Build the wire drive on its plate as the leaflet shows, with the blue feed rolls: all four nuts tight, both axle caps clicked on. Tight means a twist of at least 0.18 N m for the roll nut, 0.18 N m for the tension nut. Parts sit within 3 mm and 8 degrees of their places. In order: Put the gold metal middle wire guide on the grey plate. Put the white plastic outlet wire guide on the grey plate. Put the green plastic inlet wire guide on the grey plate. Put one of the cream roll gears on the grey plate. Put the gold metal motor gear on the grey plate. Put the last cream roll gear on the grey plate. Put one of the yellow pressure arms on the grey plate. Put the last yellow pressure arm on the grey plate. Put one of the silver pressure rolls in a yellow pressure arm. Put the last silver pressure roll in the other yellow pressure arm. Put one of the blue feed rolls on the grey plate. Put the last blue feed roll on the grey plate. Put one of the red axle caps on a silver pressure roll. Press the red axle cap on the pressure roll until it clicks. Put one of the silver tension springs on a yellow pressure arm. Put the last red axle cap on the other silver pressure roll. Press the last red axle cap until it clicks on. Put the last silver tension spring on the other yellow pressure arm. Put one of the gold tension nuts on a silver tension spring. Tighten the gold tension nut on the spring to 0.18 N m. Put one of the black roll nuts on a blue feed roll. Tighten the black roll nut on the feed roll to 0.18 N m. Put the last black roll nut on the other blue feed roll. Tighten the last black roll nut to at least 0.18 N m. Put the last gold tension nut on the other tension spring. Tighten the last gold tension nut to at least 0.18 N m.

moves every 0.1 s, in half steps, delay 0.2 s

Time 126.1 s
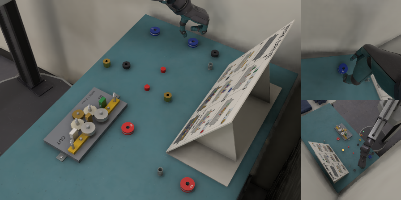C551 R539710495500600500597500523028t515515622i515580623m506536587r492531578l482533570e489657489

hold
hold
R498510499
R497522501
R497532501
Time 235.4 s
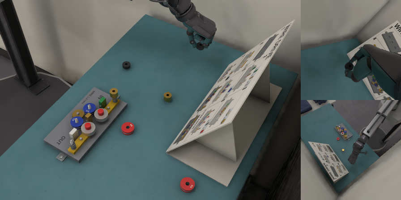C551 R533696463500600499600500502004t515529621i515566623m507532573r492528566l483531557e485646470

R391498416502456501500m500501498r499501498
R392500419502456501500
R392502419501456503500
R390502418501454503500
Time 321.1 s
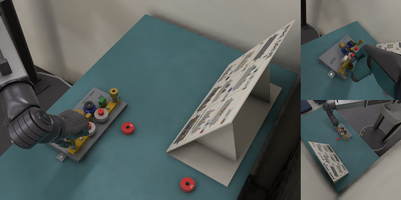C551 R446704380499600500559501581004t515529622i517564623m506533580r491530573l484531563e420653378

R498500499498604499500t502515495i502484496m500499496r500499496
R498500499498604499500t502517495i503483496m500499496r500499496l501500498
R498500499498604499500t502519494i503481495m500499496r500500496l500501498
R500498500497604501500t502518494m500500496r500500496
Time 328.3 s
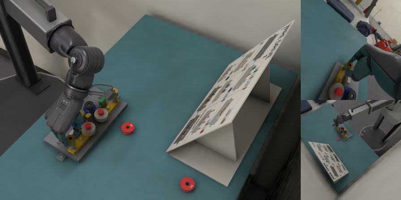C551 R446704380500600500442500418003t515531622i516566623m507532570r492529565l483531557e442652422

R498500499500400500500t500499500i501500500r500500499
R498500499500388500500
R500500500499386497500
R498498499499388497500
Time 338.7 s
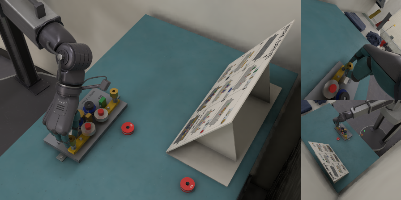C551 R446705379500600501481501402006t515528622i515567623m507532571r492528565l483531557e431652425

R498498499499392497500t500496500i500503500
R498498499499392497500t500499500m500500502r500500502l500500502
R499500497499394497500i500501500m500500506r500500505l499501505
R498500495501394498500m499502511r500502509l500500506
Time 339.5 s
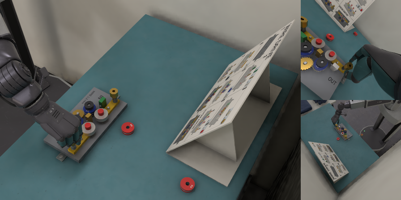C551 R446704380499600499599501490012t515525622i515571623m506534582r492530576l482532567e407652404

R500500496503392499500m500501503l500501502
R501500498503392499500m500501503l500500502
R501500498504390500500m500501502
R501500498503398502500t500501500m500501501l500500502
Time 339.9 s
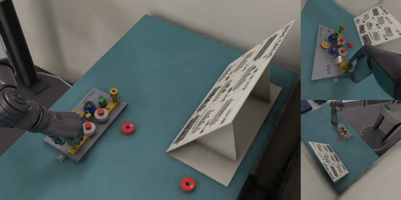C551 R446704380500600498578501563013t515525622i515571623m506535586r491531578l482532569e414652384

R501502498502434501500t500505500i500497500
R501504498
Rt500504500i500497500
Rt500504500i500497500
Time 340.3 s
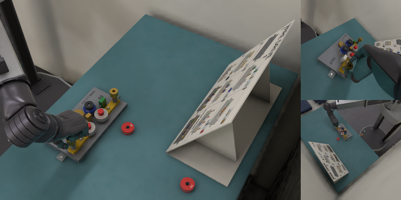C551 R446705379500600499548501588009t515528622i515569623m506536586r491531579l482532570e424653375

R500500500502500501500t500504500i500496500
Rt500499500i500496499
Rt501506498i501494499
Rt502520492i503481495m500499497r501499496l501499498
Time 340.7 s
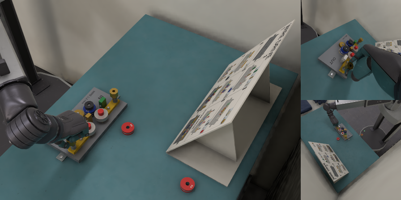C551 R446705379500600500548500588007t515529622i515566623m506536586r491531579l482532570e424653375

R501500498500502500500t504532485i505469489m500498496l501499496
R500498500500520500500t504534483i506466487m500498496l502499496
R500498500500544500500m500498496r500499496l502499496
R500498500500570500500m500498496r500499496l501500496
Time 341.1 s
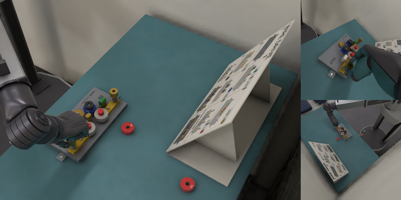C551 R446705379500600500553500585002t515532621i517564623m506534583r492531575l483531567e423653376

R500498500500590500500t506533483m500499496r500499496l501499496
R500498500500602500500t507533483m500499496r500499496l501499496
R501498498498604499500m500499496r500499496l501500496
R501498498498602499500m500499496r500499496
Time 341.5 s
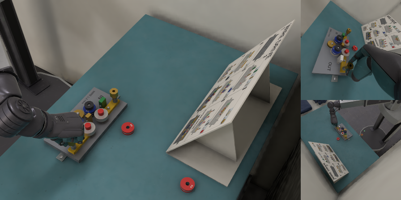C551 R446705379499600501592501540001t514532621i516564623m507533578r492529571l484530562e411653387

R500498500497602501500m500499496r500499496
R500498500497602501500m500499496r500499496l500500498
R500498500497602501500
R500498500497602501500m500500497r500500496
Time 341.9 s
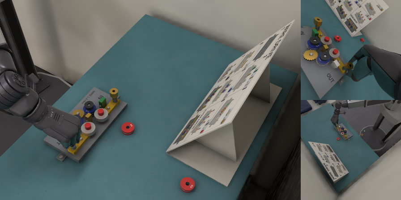C551 R446705379499600501594501467001t515532621i516564623m507532574r492528568l484531558e407653406

R500498500497602501500
R500498500497602501500
R501498498499600502500m500501498
R501498498499592502500
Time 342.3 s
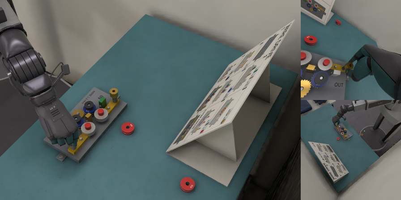C551 R446705380501600501539501408001t514532621i516564623m507532571r492528565l484530556e415652422

R501498498498580503500
R499498497498566503500t509533483r499501498
R499498497500558504500
R498498499501554503500t512533483
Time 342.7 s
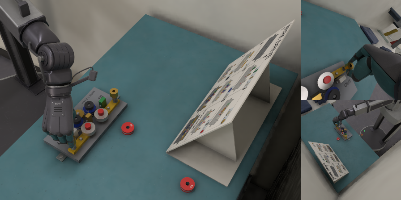C551 R447705379501600500490500401001t511532621i517564623m507532569r492528565l484530556e428653426

R498498499502554501500
R498498499502554501500
R498498499501552503500t514533483r500500498
R497498501501552503500
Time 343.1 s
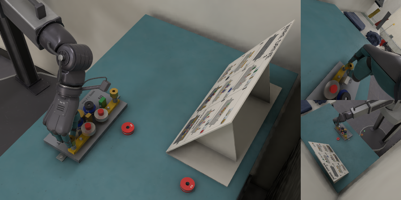C551 R447705379501600500449501414001t509532621i518564623m507532569r492529565l484531556e438653423

R497498501502552501500t517533482
R497498501502540501500
R498498499502526501500
R500500500500492500500t519534482
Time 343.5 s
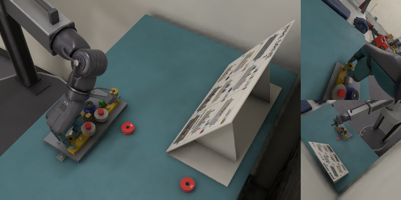C551 R446705379500600500425500434001t508532621i518563623m507532569r492529565l484531556e446653418

hold
Rt521534481
hold
hold
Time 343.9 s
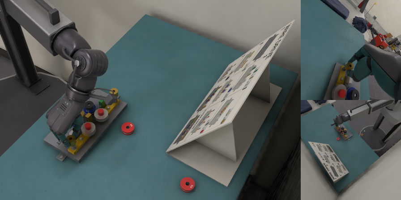C551 R446705379500600500429500429001t510532621i518563623m507532569r492529565l484531556e445653419

R500498500t513522491i501479493r500500499
Rt502504499i500496499r500500499l500500501
R500496500502502501500t500499500i500501500r500500499l500500499
R500494500r500500499l501500500
R500486500t501499500r500500499l501500500
R503474502t501498500i500501500r499500500l500500501
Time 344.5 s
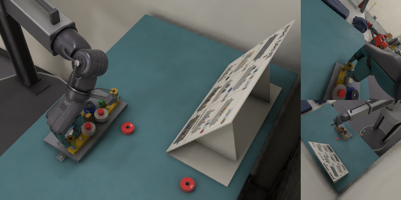C551 R446704379500600500429500430005t509530621i518567623m507532569r492528565l484531556e446652419

R512444516t502494500i500504500m500500503r500500502l500500502
R523418536t503491500i498508500m500502508r499501505l499500508
R540404564t504490500i498511500m500502509r500501505l500500507
R555404586t504492500m500502509r500501504l499501510
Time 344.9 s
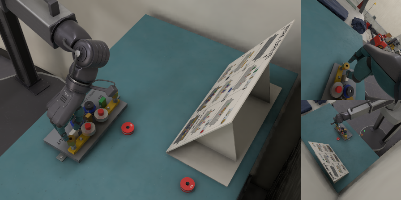C551 R449694383500600500429500430012t511525621i518570623m507533572r492529567l483530558e448643422

R562426599i499504500m500502508r500501503l500501506
R561456596i499500500m500502507r500501503
R550482578m500502506r499501503l500501502
R537494557m500501503r499501503l500501502
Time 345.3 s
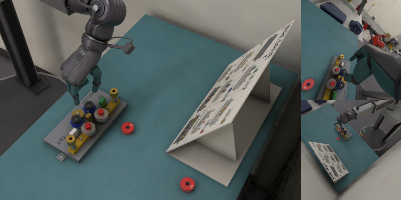C551 R461678402500600500429500430024t514517621i516578623m507535583r492530573l482531566e457630439

R523500533r499501503l500501502
R511500513l500501502
R503500504r500500502l501501502
R500500500m499500501
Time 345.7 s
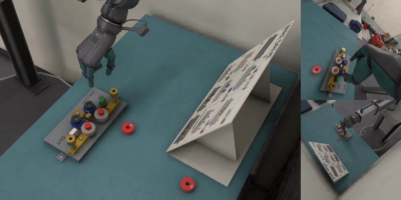C551 R466677411500600500429500430025t515517621i515577623m507536586r491531577l481532569e462629446

hold
Rl500500501
R499502497
Rl500500501
hold
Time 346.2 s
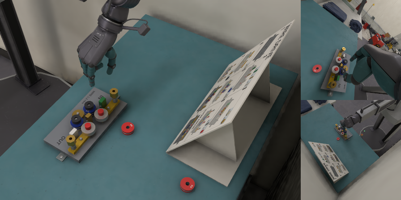C551 R466677411500600500429500430025t515517621i515577623m506536587r491531578l482532570e462629446

hold
hold
hold
hold
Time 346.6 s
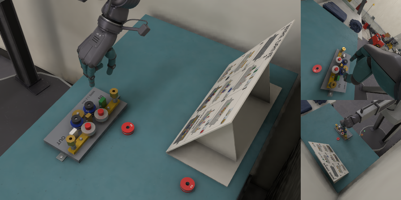C551 R466677411500600500429500430025t515517621i515577623m506536587r491531578l482532570e462629446

hold
hold
hold
hold
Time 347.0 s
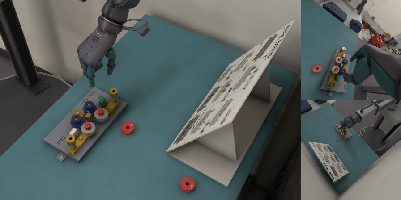C551 R466677411500600500429500430025t515517621i515577623m506536587r491531578l482532570e462629446

done
